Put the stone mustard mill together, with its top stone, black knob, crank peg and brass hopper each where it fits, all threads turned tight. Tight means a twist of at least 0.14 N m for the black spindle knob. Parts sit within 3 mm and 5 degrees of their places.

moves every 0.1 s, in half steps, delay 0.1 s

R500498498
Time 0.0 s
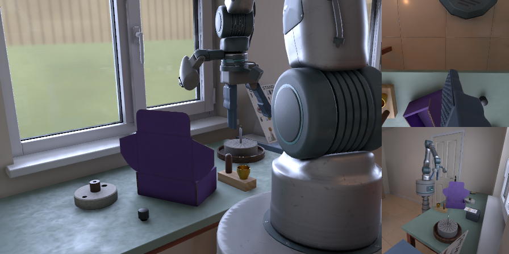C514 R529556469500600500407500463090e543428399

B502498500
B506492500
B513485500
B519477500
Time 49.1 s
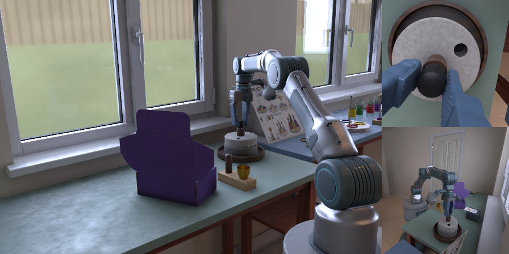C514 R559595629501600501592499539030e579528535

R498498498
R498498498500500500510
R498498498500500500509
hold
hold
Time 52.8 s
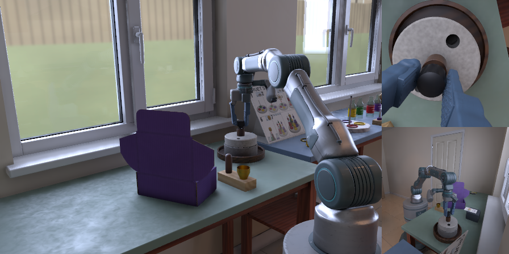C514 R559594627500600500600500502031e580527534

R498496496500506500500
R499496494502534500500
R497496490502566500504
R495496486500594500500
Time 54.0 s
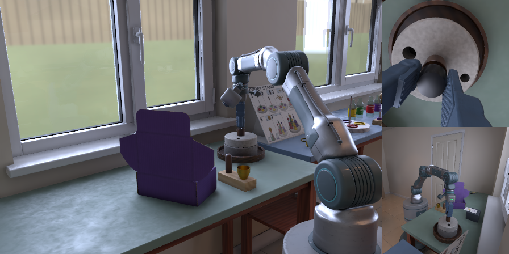C514 R554595624501600500473500404030e578524531

R489496505502620502500
R491496507502620502500
R493496509500620502500
R497496510500620500500
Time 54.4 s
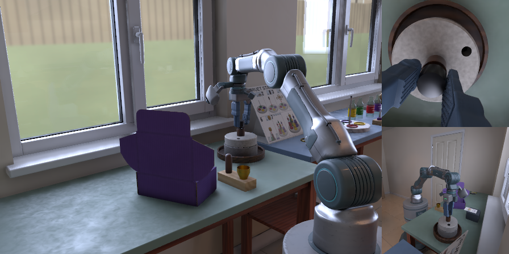C514 R551595626500600500409500460030e576527533

R501496510500620500500
R503496510502620500500
R507496509502620500500
R509496507500620500500
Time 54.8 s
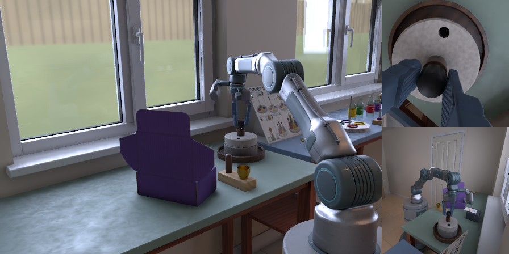C514 R552595629500600500411500545030e576531536

R512496505500620500500
R514496501500620500500
R514496499500620500500
R514496495500618500500
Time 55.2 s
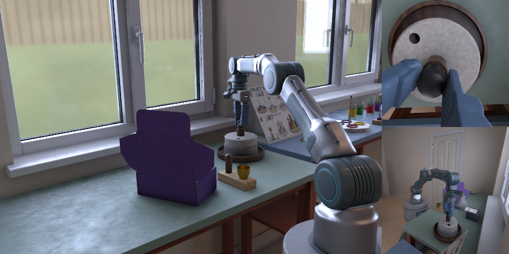C514 R554595631500600500479500598030e577533538

R515496493500618500500
R513496489500620500500
R511496487498618500500
R507496487498604500500
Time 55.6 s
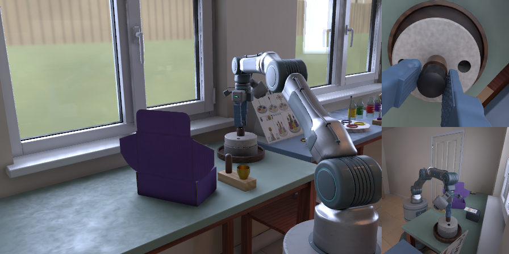C514 R557595630500600501562500579030e579531537

R505496486498584500500
R503496490498548500500
hold
R498496496500502500500
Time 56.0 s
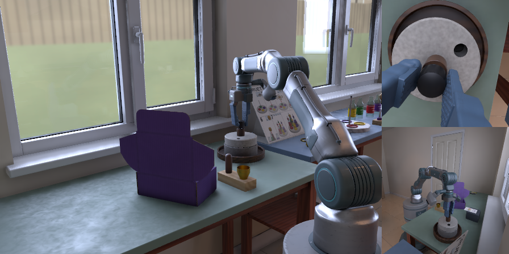C514 R559595629501600500592499539030e579528535

hold
hold
R498496496500500500510
R498496496500500500509
hold
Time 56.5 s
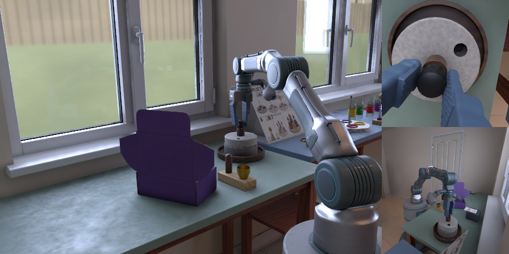C514 R559595629501600500592499539030e579528535

hold
R498496498500494502500
R498496502500466502500
R497494508500434500500
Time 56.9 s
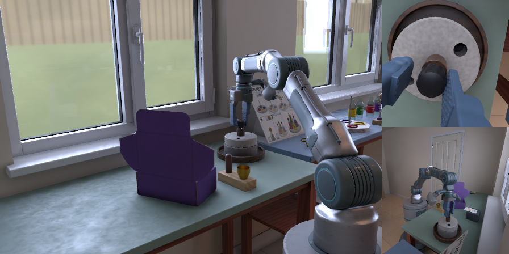C514 R559595629500600500592500540039e579529535

R493496511500406498500
R489498511500388500500
R486500505500382500500
R482498500502380500500
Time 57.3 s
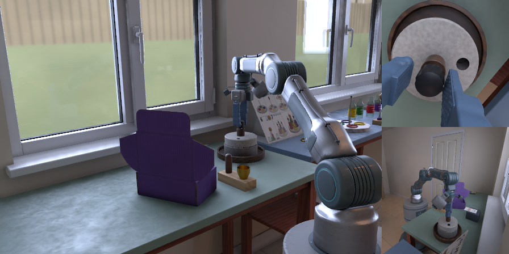C514 R557594631500600500550500587039e578533539

R480496496502380500500
R480496494502382500500
R483498490500382500500
R485498487500380500500
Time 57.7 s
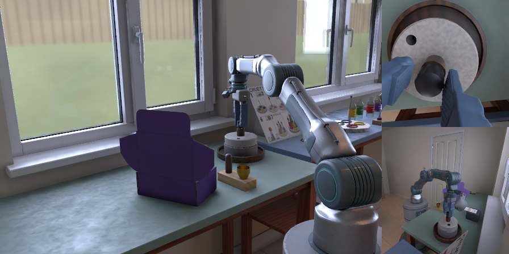C514 R553594631500600500465500594039e576534539

R490498483500380500500
R492496481500382502500
R496496480500382502500
R500498478500380500500
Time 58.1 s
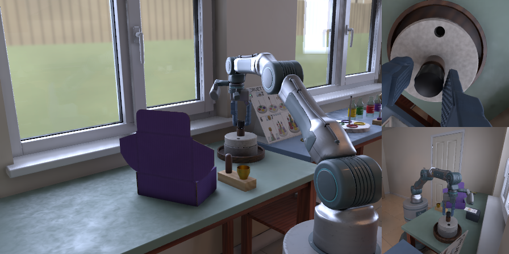C514 R551594629500600500405500532039e575531537

R502498478500380500500
R506496478500380500500
R512498483500382500500
R515496485500382500500
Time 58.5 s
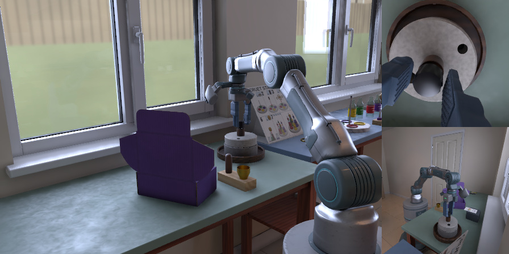C514 R551594625500600500415500447039e576526533

R517498488500380500500
R519496492500380500500
R518498496500382500500
R518498500500382498500
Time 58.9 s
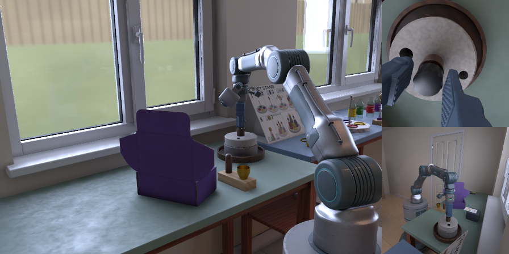C514 R554594622500600500487500401039e578523530

R518498504500380498500
R517496508500380498500
R515498511500380500500
R509498513500384500500
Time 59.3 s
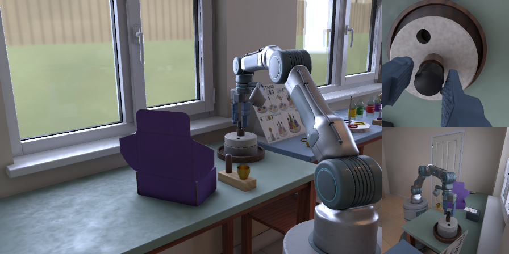C514 R558594624500600500568500427039e580523531

R501498512502398500500
R497496510502416498486
R495498506502450498500
hold
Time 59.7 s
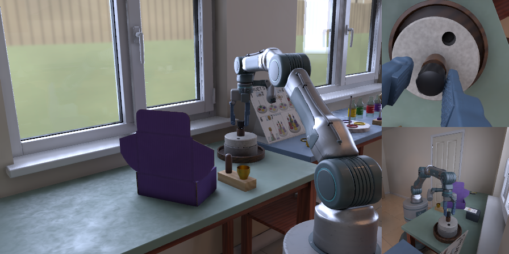C514 R559594627500600500600500494039e580526534

R498498498
hold
hold
R498498496500506502492
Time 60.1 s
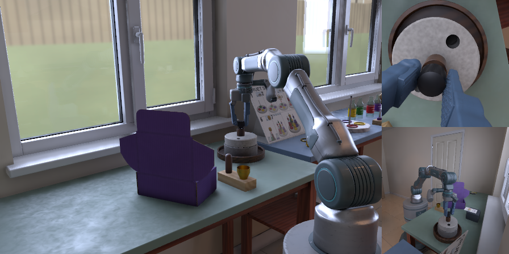C514 R559594627501600500600499502030e580527534

R499498494500534502500
R497498490500566502500
R495498486500594502500
R493498485500610502500
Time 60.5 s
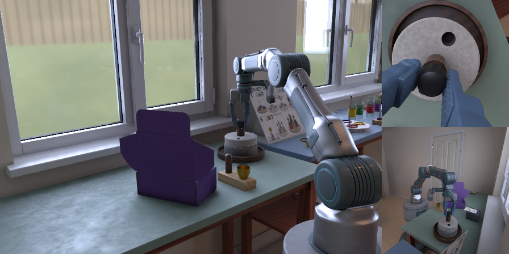C514 R559594626501600500597499478030e580526533

R489498485500618502500
R487498489500620502500
R487498491500620502500
R486498495500618502500
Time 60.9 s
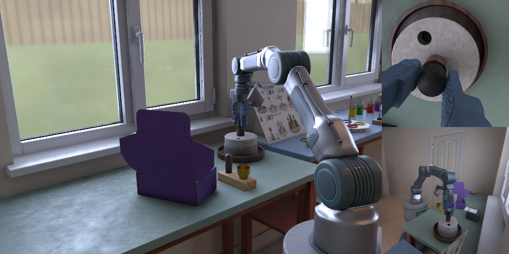C514 R557594624501600500548499412030e579524531

R486498497500618502500
R486498501500620502500
R488498503502620502500
R489498505502620502500
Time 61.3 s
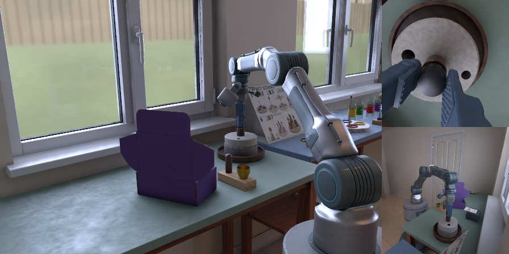C514 R553594624501600499463499407030e577525532

R491498507500620502500
R495498510500620500500
R497498510500620500504
R501498510502620500500
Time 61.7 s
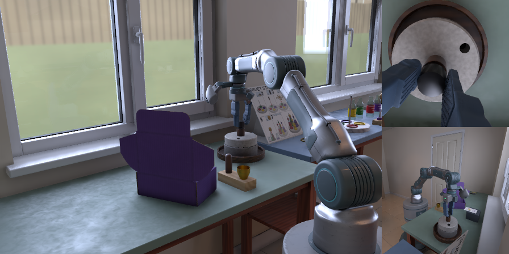C514 R551594626500600499405500470030e576528534

R503498510502620500500
R507498509500620500500
R509498507500620500500
R512498505500620500500
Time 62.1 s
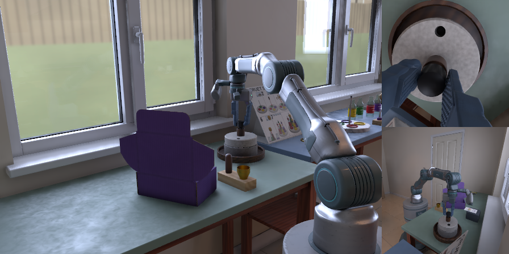C514 R552595629500600500416500555030e576532537

R514498501500620500500
R514498499500620500500
R514498495500618500500
R515498493500618500500
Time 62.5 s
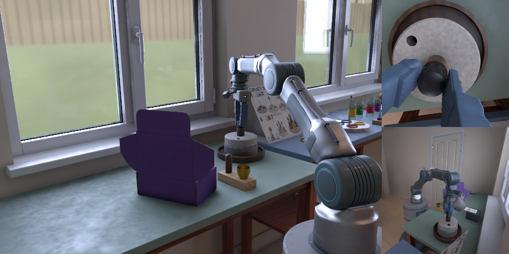C514 R555595631500600500490500599030e577533538

R513498489500620498500
R511498487498618498500
R507498487498604500500
R505498486500584500500
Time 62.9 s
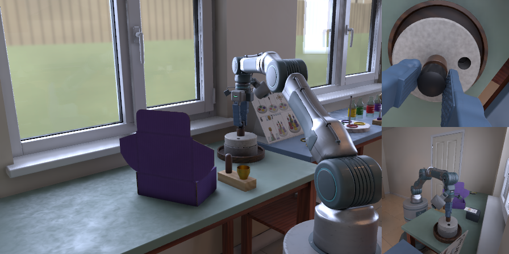C514 R558595630500600500570500572030e579530537

R501498490498548500500
R499498494498516500500
hold
hold
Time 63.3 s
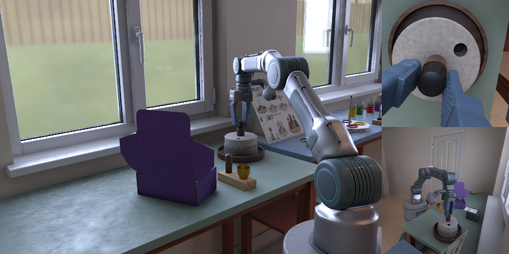C514 R559595629500600500592499539030e579529535

R498498496500500500510
R498498496500500500509
hold
hold
hold
